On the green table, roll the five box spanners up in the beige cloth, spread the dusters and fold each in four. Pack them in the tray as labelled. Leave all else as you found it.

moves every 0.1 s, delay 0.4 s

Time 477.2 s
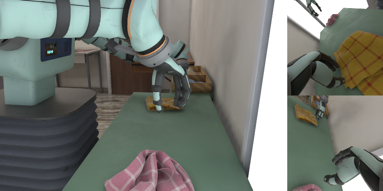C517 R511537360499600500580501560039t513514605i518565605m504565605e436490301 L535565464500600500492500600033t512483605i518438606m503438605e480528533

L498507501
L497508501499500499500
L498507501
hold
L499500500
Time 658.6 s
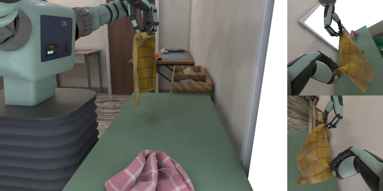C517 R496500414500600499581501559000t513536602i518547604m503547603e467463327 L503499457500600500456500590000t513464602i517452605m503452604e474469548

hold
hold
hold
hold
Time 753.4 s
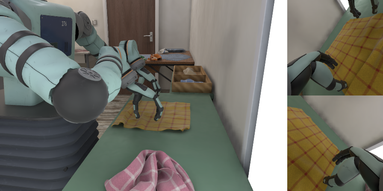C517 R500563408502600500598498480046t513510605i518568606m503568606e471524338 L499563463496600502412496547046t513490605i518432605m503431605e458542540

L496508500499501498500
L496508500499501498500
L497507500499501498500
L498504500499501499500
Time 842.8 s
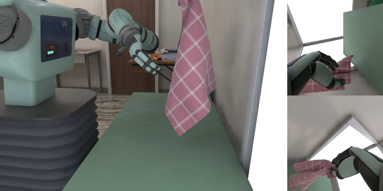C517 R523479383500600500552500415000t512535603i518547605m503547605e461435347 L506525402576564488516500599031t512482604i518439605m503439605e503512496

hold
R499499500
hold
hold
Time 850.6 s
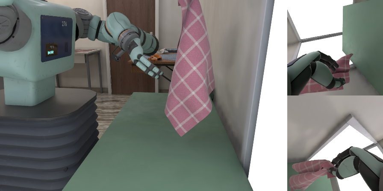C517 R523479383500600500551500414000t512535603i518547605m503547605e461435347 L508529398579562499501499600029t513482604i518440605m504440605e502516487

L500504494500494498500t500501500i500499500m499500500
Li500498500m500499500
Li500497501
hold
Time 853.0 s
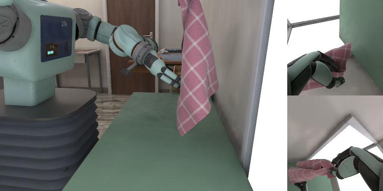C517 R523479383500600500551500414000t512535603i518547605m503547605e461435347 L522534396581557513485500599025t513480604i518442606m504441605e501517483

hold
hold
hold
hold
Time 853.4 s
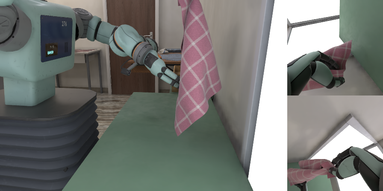C517 R523479383500600500551500414000t512535603i518547605m503547605e461435347 L522534396581557513485500599025t513480604i518442606m504441605e501517483

hold
hold
hold
hold
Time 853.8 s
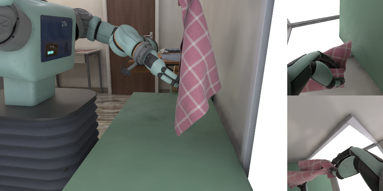C517 R523479383500600500551500414000t512535603i518547605m503547605e461435347 L522534396581557513485500599025t513480604i518442606m504441605e501517483

hold
hold
hold
hold
hold
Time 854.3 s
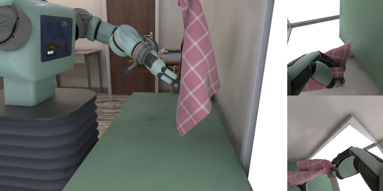C517 R523479383500600500551500414000t512535603i518547605m503547605e461435347 L522534396581557513485500599025t513480604i518442606m504441605e501517483

hold
hold
hold
hold
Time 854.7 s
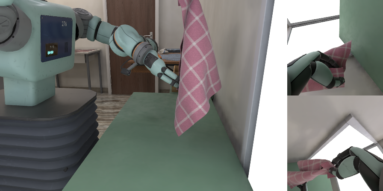C517 R523479383500600500551500414000t512535603i518547605m503547605e461435347 L522534396581557513485500599025t513480604i518442606m504441605e501517483

hold
hold
hold
L502498501t500499500i500502499
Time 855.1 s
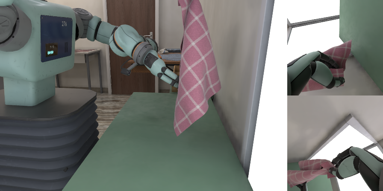C517 R523479383500600500551500414000t512535603i518547605m503547605e461435347 L522534396581557513485500599025t513480604i518442606m504441605e501517483

L504498502t500494499i500505499m500501500
L504498502t500499500i500501500
L504497502t500496500i500502500m500501500
L505497502t500500501m500502500
L504498502i499500500m499500500
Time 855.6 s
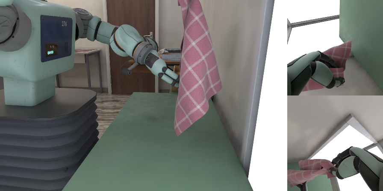C517 R523479383500600500551500414000t512535603i518547605m503547605e461435347 L523534396581557513485500599023t513478604i518444605m504441605e501517484

L501498502t500494498i500504499m500502499e502495503
Lt500499500i500501500m500502500
Lt500497499m500501500
L499499500t501493498i500503499m500501500
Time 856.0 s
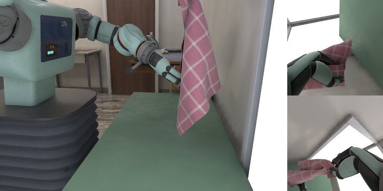C517 R523479383500600500551500414000t512535603i518547605m503547605e461435347 L525533397581557513485500599019t513476605i517445605m503443605e501516485

Lt500500501i500500501m500501501
Lt500500501i500502501m500504501
Lt499500501i500502500m500504500
Lt500497501i500505500m500506500
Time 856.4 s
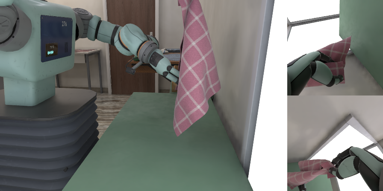C517 R523479383500600500551500414000t512535603i518547605m503547605e461435347 L525533397581557513485500599013t513472603i518447605m503444605e502515485

Lt500496500i500505500m500506500
Lt500495500i500504500m500505500
Lt500495500i500506500m500506500
Lt500495500i500505500m500506500
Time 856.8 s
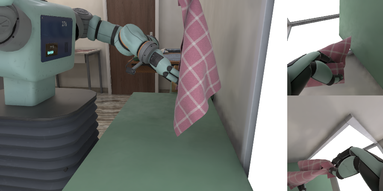C517 R523479383500600500551500414000t512535603i518547605m503547605e461435347 L525533397581557513485500599007t513470605i518451605m503450606e502515485

Lt500495500i500506499m500506500
Lt500493499i500507498m500506499
Lt500491498i499506498m500503498
Lt501484495i498511496m501505497
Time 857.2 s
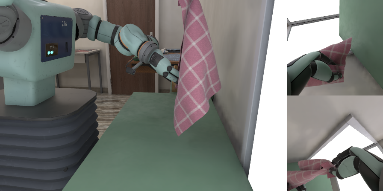C517 R523479383500600500551500414000t512535603i518547605m503547605e461435347 L525533397581557513485500599000t513467605i518455606m503456606e502515485

Lt502477491i498515494m501508496
Lt503475490i498516493m501509496
hold
Li498516493m500508495
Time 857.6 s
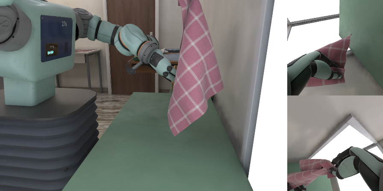C517 R523479383500600500551500414000t512535603i518547605m503547605e461435347 L525533397581557513485500599000t512467606i518456606m503458606e502515485

Lt503475490m499509495
hold
Lt503475490
hold
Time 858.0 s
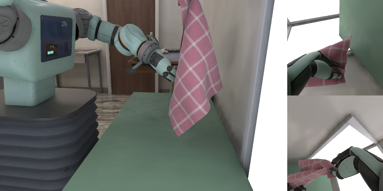C517 R523479383500600500551500414000t512535603i518547605m503547605e461435347 L525533397581557513485500599000t512467606i520458606m504458606e502515485

Li497516493
hold
hold
hold
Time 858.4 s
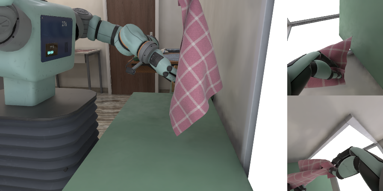C517 R523479383500600500551500414000t512535603i518547605m503547605e461435347 L525533397581557513485500599000t511466606i519457606m502460606e502515485

hold
R501500498 L492495499500501502500
R504502495 L484492496499502505500
R505503494 L482491495499502506500
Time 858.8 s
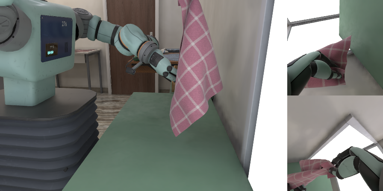C517 R523479383500600500551500414000t512535603i518547605m503547605e461435347 L525533397581557513485500599000t511466606i518457606m502460606e502515485

R505502494 L482491495499502505500
R505502494 L482490495499502505500
R505503495 L482490495500503506500
R505502495500499499500 L482491495500503506500
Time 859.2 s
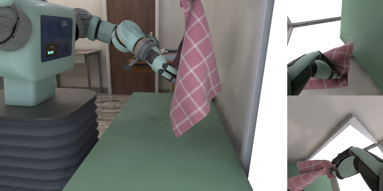C517 R525481381500600500551500414000t512535603i518547605m503547605e462437346 L519531395577563510487500599000t511466606i518457606m502460606e502515483

R504502494 L483491495499502506500
R504505493 L482488493499502507500
R505507491 L480485490499503509500
R505508490 L480484489500503510500
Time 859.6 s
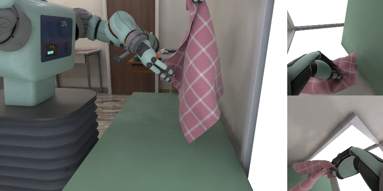C517 R528483378500600500552500414000t512535603i518547605m503547605e463439344 L511528392572569507491500600000t511466606i518457606m502460606e502513480

R505509490 L481483488500504510500
R504509490 L481484488499504509500
R504508490 L480484489499503509500
R504508490 L480484489500503510500
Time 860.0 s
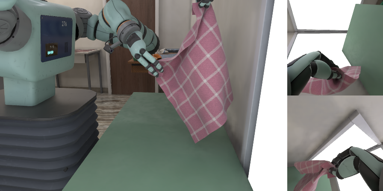C517 R531486374500600500552500415000t512535603i518547605m503547605e464442342 L503522388562579503496499600000t511466606i518457606m502460606e502510474

R504508490 L481484489500503510500
R503508491 L485484488499503508500e500482490
R502509491 L488484486500502507500e501475492
R501509491 L490484486500502508500e499473490
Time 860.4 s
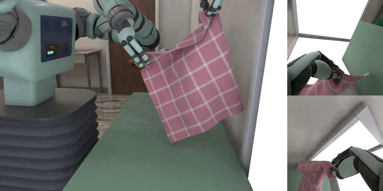C517 R533491369500600500552500415000t512535603i518547605m503547605e465445338 L495517383551586500500499600000t511466606i518457606m502460606e501504468

R501510491 L490484486500502508500e499475493
R501509491 L490484486500502507500e498476493
R501509491 L490484486499502507500e496478491
R501509492 L490484486499502507500
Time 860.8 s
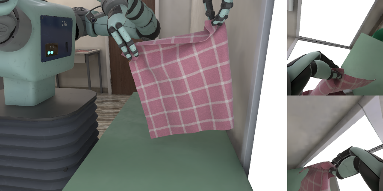C517 R534496364500600500552500415000t512535603i518547605m503547605e465449335 L489509375539592499504499600000t511466606i518457606m502460606e501493463

R500509492 L490485488500501507500
R500505496 L493491493500501504500
hold
L498498502
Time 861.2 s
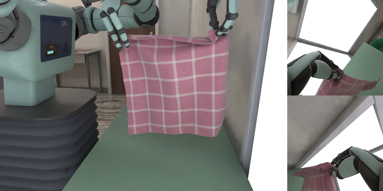C517 R535501360500600500552500415000t512535603i518547605m503547605e465452332 L484503368528596498507500600000t511466606i518457606m502460606e499483458

R499498502
hold
hold
hold
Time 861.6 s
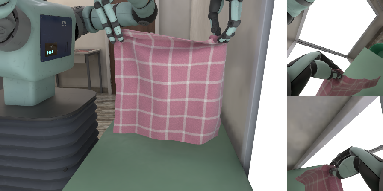C517 R535502359500600500552500415000t511535603i518547605m503546604e465453331 L483502367526597498507500600000t511466606i518457606m502460606e498482456

R499498501
hold
hold
hold
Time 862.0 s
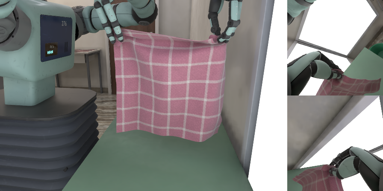C517 R535502359500600500552500415000t511535603i518547605m503546604e465453331 L483502367526597498507500600000t511466606i518457606m502460606e498482456

hold
hold
hold
hold
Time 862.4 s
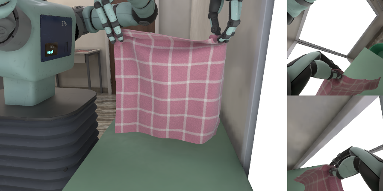C517 R535502359500600500552500415000t511535603i518547605m503546604e465453331 L483502367526597498507500600000t511466606i518457606m502460606e498482456

hold
hold
hold
hold
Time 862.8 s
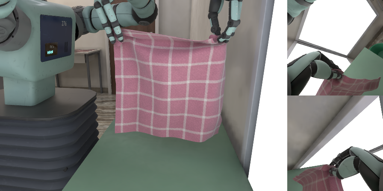C517 R535502359500600500552500415000t511535603i518547605m503546604e465453331 L483502367526597498507500600000t511466606i518457606m502460606e498482456

hold
hold
hold
hold
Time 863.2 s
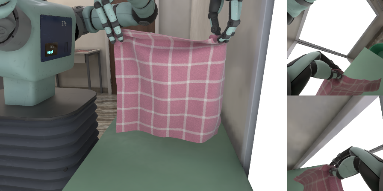C517 R535502359500600500552500415000t511535603i518547605m503546604e465453331 L483502367526597498507500600000t511466606i518457606m502460606e498482456

hold
hold
hold
hold
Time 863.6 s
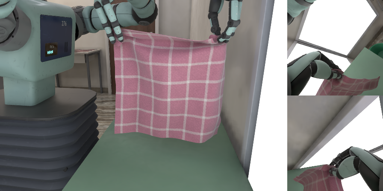C517 R535502359500600500552500415000t511535603i518547605m503546604e465453331 L483502367526597498507500600000t511466606i518457606m502460606e498482456

hold
hold
hold
hold
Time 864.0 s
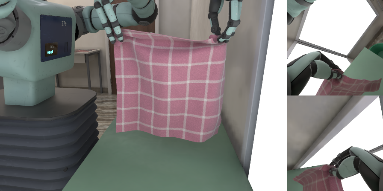C517 R535502359500600500552500415000t511535603i518547605m503546604e465453331 L483502367526597498507500600000t511466606i518457606m502460606e498482456

hold
hold
hold
hold
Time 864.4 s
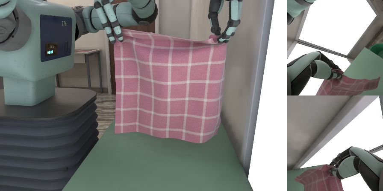C517 R535502359500600500552500415000t511535603i518547605m503546604e465453331 L483502367526597498507500600000t511466606i518457606m502460606e498482456

hold
R497502493500508500500 L497502493500500501500
R495507484500515500500 L495506485500501501500
R494508481500517500500 L494508482500501501500
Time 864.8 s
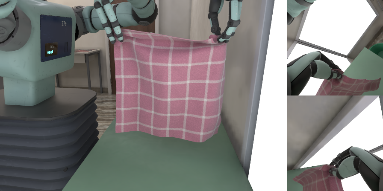C517 R535502359500600500552500415000t511535603i518547605m503546604e465453331 L483502367526597498507500600000t511466606i518457606m502460606e498482456

R494508481500517500500 L494509481500501502500
R495507483500517500500e503504501 L494508482
R495507483499517500500 L494508483499501501500
R495508483499517500500 L494508483499501501500e491502487
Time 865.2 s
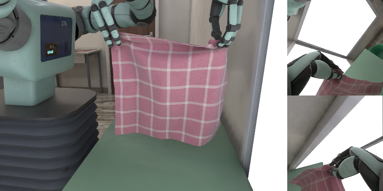C517 R534505352500600501532501405000t511535603i518547605m503547604e465452331 L481505360524597499509499600000t511466606i518457606m502460606e496484451

R495508485500516500500 L494508484499501501500e492496490
R496508493500509500500 L496509493498501501500e498501497
R499508503 L499509504
R501509508 L501508509497500500500
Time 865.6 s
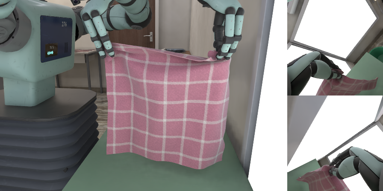C517 R532510343500600500507500400000t511535603i518546605m503547604e465453331 L479510352521598498510500600000t511466606i518457606m502459606e492485445

R501509510 L501508510497500501500
R501506513500499500500 L501507513498500501500
R501503516500498500500 L501504517499500501500
R501502518500498500500 L501503519499500501500
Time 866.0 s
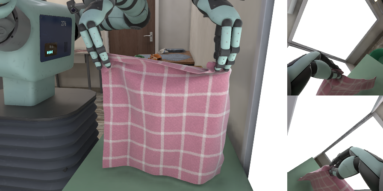C517 R532515344500600500502500400000t511535603i518546605m503547604e467454332 L479514353520598495511503599000t510466606i518457606m502459606e493487446

R501502520500498500500 L502503519499500501500
R502502519500498500500 L502503519499500502500
R503503519500498500500 L502503519499500502500
R502505519500498500500e508499515 L502505519499500501500
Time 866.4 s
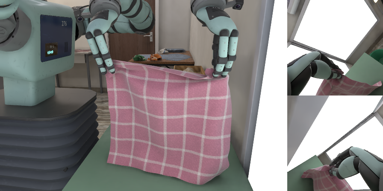C517 R533517350500600500504500400000t511535603i518546605m503547604e469455336 L480517358519598493510505599000t510466606i518457606m502460606e497491453

R501506519500498499500 L502506519498500501500
R502507520500498499500 L502507520498500501500
R502508520500498500500 L502508520498500502500
R502507519501498500500e508502516 L502508519498501502500
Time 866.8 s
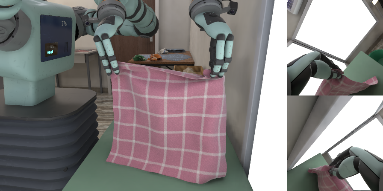C517 R534519358499600500507500400000t511535603i518546605m503547604e473455341 L481519366517598491510508599000t510466606i518457606m502459606e500495461

R502507519501498500500e508500519 L502508519
R502509519500498500500 L502510519499500501500
R502512518500498500500 L502512519498500502500
R501514518500498500500 L502514519498500502500
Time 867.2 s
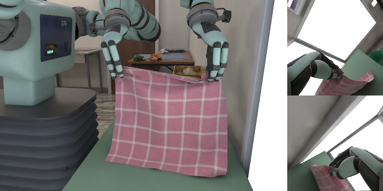C517 R535523366500600501510501401000t511535603i518546605m503547604e476455347 L483523375514598487510512599000t510466606i518457606m502460606e503501470

R502514518500498499500 L502515519498500501500
R502514518500498499500 L501515518498500501500
R501512517500498500500 L501513517
R500507511 L501507511499500501500
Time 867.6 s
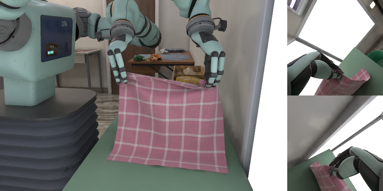C517 R537530375500600500513500401000t511535603i518546605m503547604e479457354 L484530384512598483510515598000t510466606i518457606m502460606e503507480

L499501503
hold
hold
hold
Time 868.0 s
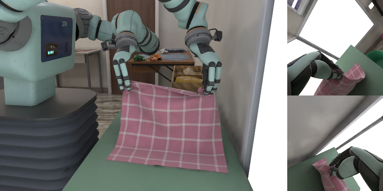C517 R538535381500600500516500401000t511535603i518546605m503547604e482461359 L485535390510598481510518598000t510466606i518457606m502460606e502514488

hold
hold
hold
R500506507499498499500 L500506508499501500500
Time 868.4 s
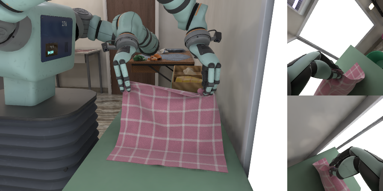C517 R538535381500600500516500401000t511535603i518546605m503547604e482461359 L485535389510598481510518598000t510466606i518457606m502460606e502514488

R501513515498497499500 L502514516497501501500e492521522
R502515519497497499500 L502516519496501503500e489523525
R503515519498497499500 L503516519497501503500e489519525
R502516518498497499500 L503515518497500502500
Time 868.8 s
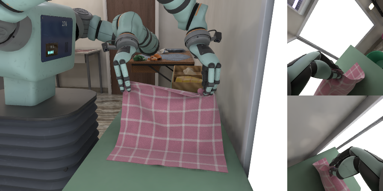C517 R538536382500600500517500401000t511535603i518546605m503547604e483462360 L485536391510598481510518598000t510466606i518457606m502460606e502515490

R501516517498497499500 L502516517497500502500
R501515516499497499500 L501516517497501502500
R501516517499497499500 L501516518497501501500
R501516517499497499500 L502516518497500500500
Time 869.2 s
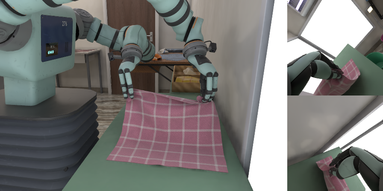C517 R539544390501600496521496402000t511535603i518546605m503547604e486468368 L487544399506597475510524596000t510466606i518457606m502459606e497524502

R501516517500497500500 L502517517496500500500
R502516517500497500500t503512495 L502517517496500500500
R502516516499497499500 L502516517497500500500
R501514516499497499500 L502514516497500501500
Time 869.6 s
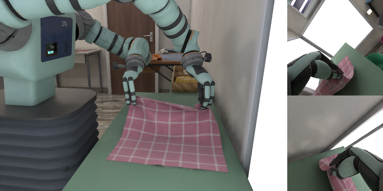C517 R540552398502600494526494404000t511535603i518546605m503547604e487475376 L488552407504595470511529595000t510466606i518458606m502459606e491530513

R501514515500496499500 L502514516496500501500
R501513514500496499500 L502514515495500500500
R501513514499497499500 L501514514496500500500
R501511512500497499500 L501512512
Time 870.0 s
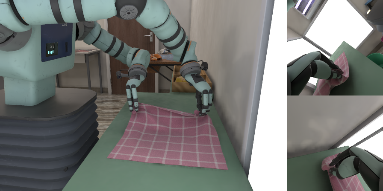C517 R542559406502600493530493405000t511535603i518546605m503547604e488483383 L489559414503593465510535593000t510466606i518458606m502460606e483534523

R500509507500497499500 L500509508
R499504503 L499504503500500500500
hold
hold
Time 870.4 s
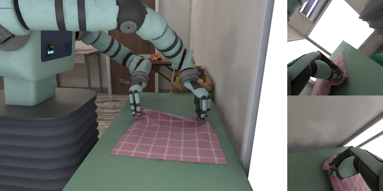C517 R543566412503600492535492407000t511535603i518546605m503547604e487490389 L490566421503591459510540591000t510466606i518458606m502460606e478535530

hold
hold
hold
hold
L498498498
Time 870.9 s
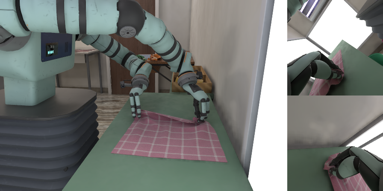C517 R543567413504600492536491407000t511535603i518546605m503547604e487491390 L490567422503591459510540591000t510466606i518458606m502460606e477535531

hold
L499499499
hold
R499498499501500501500
R499498499502500501500t503508497i499493498m500498499
R498498500504500501500t502500500i499499499m500501500
R497498500505500502500t502495501i500503500m500503500
R498497499505500502500t502493502i500504501m500504501
